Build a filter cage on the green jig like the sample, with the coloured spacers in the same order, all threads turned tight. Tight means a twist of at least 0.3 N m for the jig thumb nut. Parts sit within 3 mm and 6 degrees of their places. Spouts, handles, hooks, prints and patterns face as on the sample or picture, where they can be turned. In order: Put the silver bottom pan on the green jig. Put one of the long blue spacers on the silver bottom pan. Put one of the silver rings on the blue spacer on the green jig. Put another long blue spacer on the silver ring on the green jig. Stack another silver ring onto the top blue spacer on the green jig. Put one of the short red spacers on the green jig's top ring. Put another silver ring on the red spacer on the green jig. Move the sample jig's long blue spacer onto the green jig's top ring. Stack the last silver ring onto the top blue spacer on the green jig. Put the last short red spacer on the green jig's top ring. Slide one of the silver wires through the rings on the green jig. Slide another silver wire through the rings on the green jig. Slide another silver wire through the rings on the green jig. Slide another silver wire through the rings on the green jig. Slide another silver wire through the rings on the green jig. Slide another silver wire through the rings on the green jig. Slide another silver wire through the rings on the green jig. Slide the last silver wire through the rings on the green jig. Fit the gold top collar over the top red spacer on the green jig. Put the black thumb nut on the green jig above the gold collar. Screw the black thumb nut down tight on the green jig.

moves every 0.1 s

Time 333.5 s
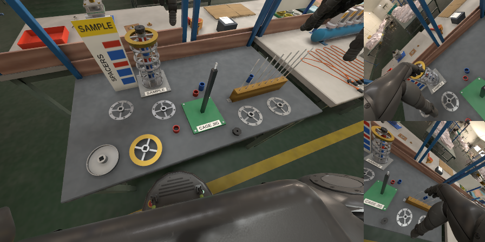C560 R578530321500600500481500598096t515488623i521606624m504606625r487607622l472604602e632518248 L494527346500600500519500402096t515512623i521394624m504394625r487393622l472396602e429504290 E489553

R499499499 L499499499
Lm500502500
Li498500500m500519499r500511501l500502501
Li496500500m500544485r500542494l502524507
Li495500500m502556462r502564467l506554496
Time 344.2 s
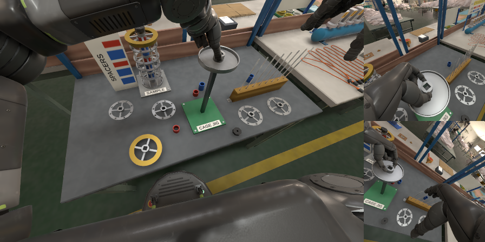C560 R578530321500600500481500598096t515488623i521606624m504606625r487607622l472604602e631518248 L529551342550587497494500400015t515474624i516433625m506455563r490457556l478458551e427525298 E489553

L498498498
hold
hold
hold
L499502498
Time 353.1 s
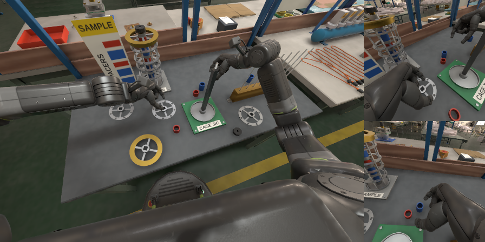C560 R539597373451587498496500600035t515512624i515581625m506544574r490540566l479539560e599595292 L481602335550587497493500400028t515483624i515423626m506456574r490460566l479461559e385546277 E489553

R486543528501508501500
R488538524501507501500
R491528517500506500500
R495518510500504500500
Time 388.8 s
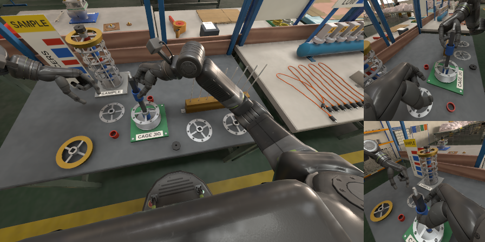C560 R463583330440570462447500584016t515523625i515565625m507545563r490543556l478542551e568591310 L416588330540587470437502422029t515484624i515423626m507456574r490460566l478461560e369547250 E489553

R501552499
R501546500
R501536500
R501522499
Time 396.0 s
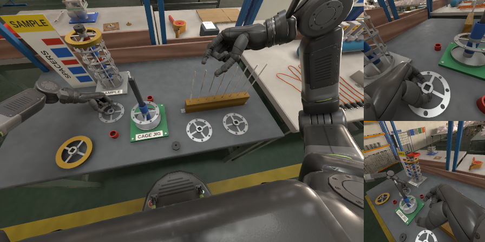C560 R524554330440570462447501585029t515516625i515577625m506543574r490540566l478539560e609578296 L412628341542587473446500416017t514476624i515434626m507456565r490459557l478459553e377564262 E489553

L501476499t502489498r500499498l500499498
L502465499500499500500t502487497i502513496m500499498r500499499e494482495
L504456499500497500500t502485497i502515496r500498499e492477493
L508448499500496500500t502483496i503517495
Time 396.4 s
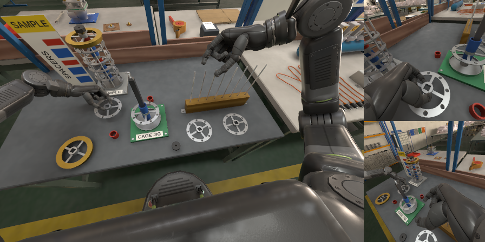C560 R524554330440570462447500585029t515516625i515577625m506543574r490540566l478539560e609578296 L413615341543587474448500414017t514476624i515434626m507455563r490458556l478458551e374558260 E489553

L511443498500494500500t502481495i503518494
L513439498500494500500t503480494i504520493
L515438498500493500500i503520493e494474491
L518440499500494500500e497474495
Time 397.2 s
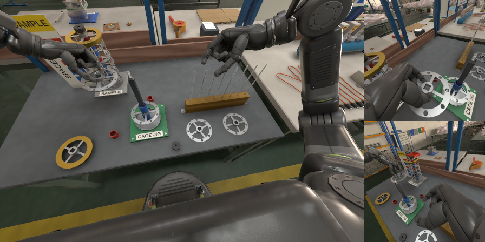C560 R524554330440570462447501585029t515516625i515577625m506543574r490540566l478539560e609578296 L428571342545587479459500409016t515476624i515434625m507455563r490457556l478458551e372539256 E489553

L536447501500499499500
L538451499500498499500
L541455497500497500500
L544461495e513475511
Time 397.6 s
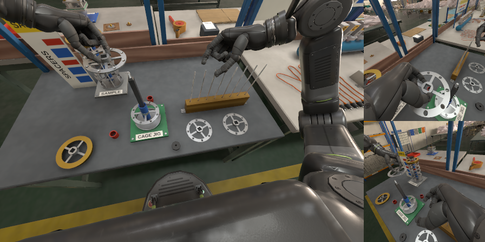C560 R524554330440570462447500585029t515516625i515577625m506543574r490540566l478539560e609578296 L441555342546587480461500408016t515476624i515434625m507455563r490457556l478458551e376531261 E489553

L544468492500499500500
L539481486500502500500
L532495480500507499500
L523508477500512499500
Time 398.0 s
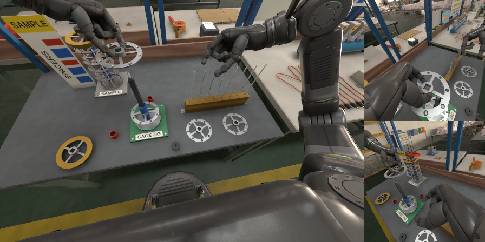C560 R524554330440570462447500585029t515516625i515577625m506543574r490540566l478539560e609578296 L458547336545587478456500410016t515476624i515434625m507455563r490457556l478458551e379525264 E489553

L514515478500514499500
L508516482500512500500
L504512488500508500500
L502505493
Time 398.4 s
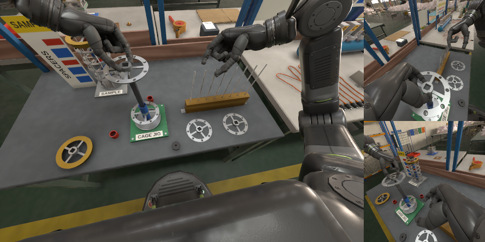C560 R524554330440570462447501585029t515516625i515577625m506543574r490540566l478539560e609578296 L461553330541587472444500417016t515476624i515434625m507455563r490457556l478458551e379529265 E489553

L501501496
hold
hold
hold
L499502500500500499500
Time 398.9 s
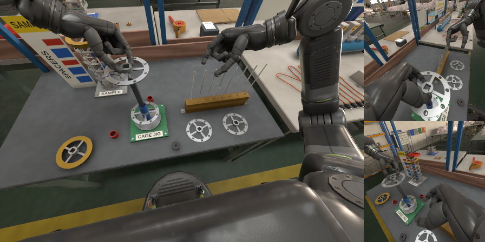C560 R524554330440570462447500585029t515516625i515577625m506543574r490540566l478539560e609578296 L461554329541587472444500417016t515476624i515434625m507455563r490457556l478458551e378529265 E489553

L498506500500499498500
L498512500
L498515499501499498500e497506497
L499516499e497506497
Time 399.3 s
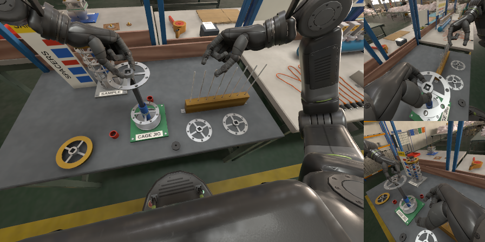C560 R524554330440570462447500585029t515516625i515577625m506543574r490540566l478539560e609578296 L461559330544586473445502417016t515476624i515434625m507455563r490457556l478458551e377532264 E489553

L499514499e498504498
L500517499
L500522499
L500534499
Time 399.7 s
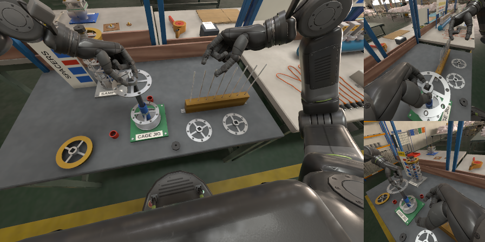C560 R524554330440570462447500585029t515516625i515577625m506543574r490540566l478539560e609578296 L461567330544586473445502417016t515476624i515435625m507455563r490457556l478458551e376535263 E489553

L499545499
L499552499
L499552499e500520502
L499545499e500516501
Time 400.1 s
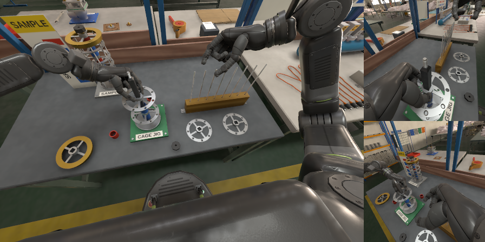C560 R524554330440570462447500585029t515516625i515577625m506543574r490540566l478539560e609578296 L461588330544585472445502417016t515476624i515434625m507455563r490457556l478458551e375543263 E489553

L500535499e501513502
L500522499e501509502
L499511499
hold
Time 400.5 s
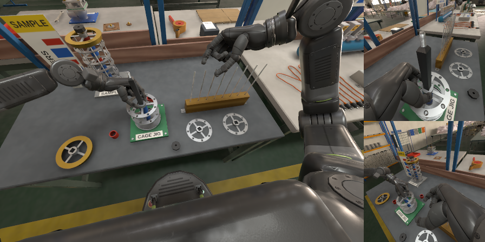C560 R524554330440570462447500585029t515516625i515577625m506543574r490540566l478539560e609578296 L461596330544585473445502417016t515476624i515435625m507455563r490457556l478458551e376547264 E489553

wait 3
Lt501490498i502510497
L500498499t500501500i500501500
Li500499500
L500497499t500502500i500499500
Lt500502500i500498500
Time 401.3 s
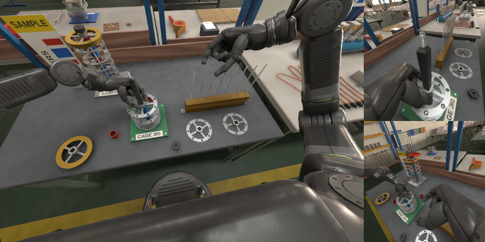C560 R524554330440570462447500585029t515516625i515577625m506543574r490540566l478539560e609578296 L461596330544586473445502417020t515478624i515432626m507455563r490457556l478458551e376547264 E489553

L500497499t500502500i500498500
L500497499t500507500i500490500m500501504r500500503l500501503
L499495500t500511500i500487500m500502507r500501504
L496489502t500508500m499501508r500502507l501502506
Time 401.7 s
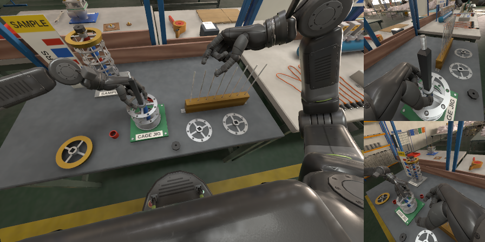C560 R524554330440570462447500585029t515516625i515577625m506543574r490540566l478539560e609578296 L461595330544586473445502417029t515484624i515424626m507456566r490458558l478459553e375547264 E489553

L490483506m499501507
L481480512500500499500r499500504l500500503
L473480520500500497500m500500503r500500502l500500502
L469486527500500494500r500500502l500500502
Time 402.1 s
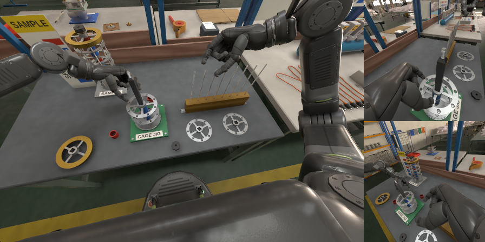C560 R524554330440570462447500585029t515516625i515577625m506543574r490540566l478539560e609578296 L452587336546584473445503416036t515488624i515418626m506457573r490459564l478460558e375546263 E489553

L470496532501500492500
L477512534502499493500r500500502e509516513
L485526533503498496500r500501501e512518516
L498538528502496502500e515515519
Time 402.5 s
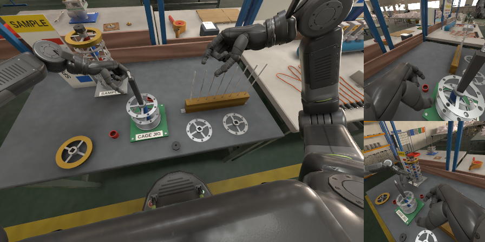C560 R524554330440570462447501585029t515516625i515577625m506543574r490540566l478539560e609578296 L445591348553581475446509416036t515488624i515418626m506457574r490459566l478461559e379552268 E489553

L509546524500494507500e517512521
L519547520497493510500e521507525
L525545519496494510500e525506527
L527535517498496507500
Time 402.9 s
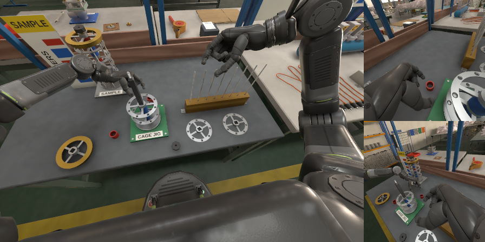C560 R524554330440570462447500585029t515516625i515577625m506543574r490540566l478539560e609578296 L452612358545586476453500412036t515488624i515418626m506457574r490460566l478461559e386556277 E489553

L525528514
L519518510
L512510506501500500500
L506503503
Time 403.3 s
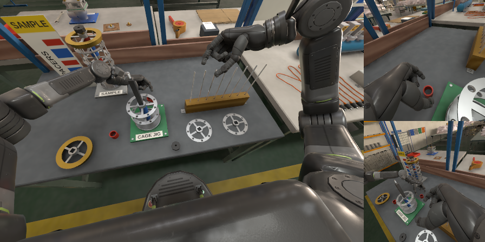C560 R524554330440570462447500585029t515516625i515577625m506543574r490540566l478539560e609578295 L459619362544587476454500411036t515488624i515418626m506457574r490460566l478461559e393560283 E489553

hold
L500499499
hold
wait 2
L500504499t500497500i500503500
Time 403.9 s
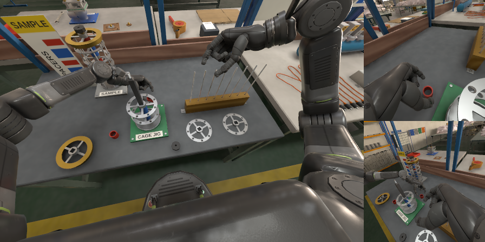C560 R524554330440570462447500585029t515516625i515577625m506543574r490540566l478539560e609578295 L459619362544587477454500411036t515488624i515418626m506457574r490460566l478461559e394560283 E489553

L500510499t500495500i500505500
L500514499
L499515499t500495500i500505500
L500512499t500496500i500506500
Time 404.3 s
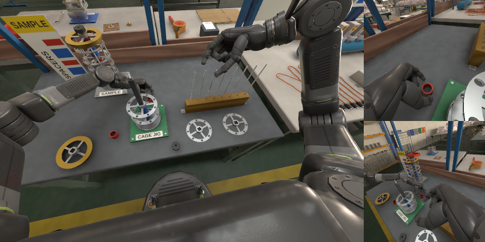C560 R524554330440570462447500585029t515516625i515577625m506543574r490540566l478539560e609578295 L459625362544587477454500411028t515483624i515424626m506457574r490460566l478461559e395564283 E489553

L500509499i500506500
L500505499t500497500i500506500
L500503499t500496500i500506500
Li500506500
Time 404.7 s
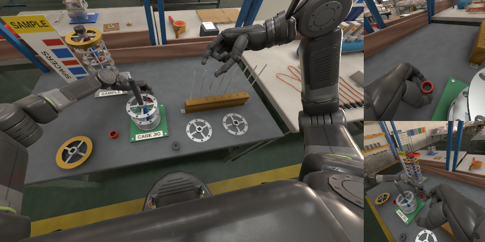C560 R524554330440570462447500585029t515516625i515577625m506543574r490540566l478539560e609578296 L459628362544587477454500411020t515479624i515431626m506457574r490460566l478461559e396565283 E489553

Lt500496500i500506500
Lt500496500i501507500
Li501505499
Lt500496499m500500497r500499498l501500498
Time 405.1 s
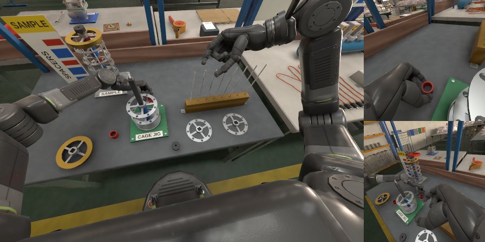C560 R524554330440570462447500585029t515516625i515577625m506543574r490540566l478539560e609578295 L459628362544587477454500411018t515478625i516434626m506457574r490460566l478461559e396566284 E489553

Lr500500497
Lm500500497l501500497
Lm500500497r500500497
hold
L499497499
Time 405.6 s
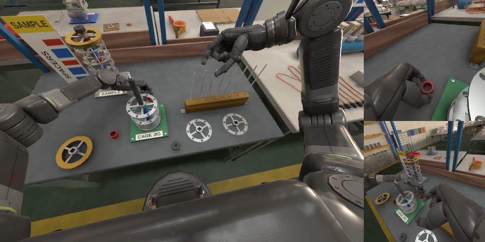C560 R524554330440570462447500585029t515516625i515577625m506543574r490540566l478539560e609578295 L459628362544587477454500411018t515478624i516434626m506456569r490460562l479460556e396566283 E489553

L499493499
L500486499
L500478498500501500500e496485501
L499468497500503500500
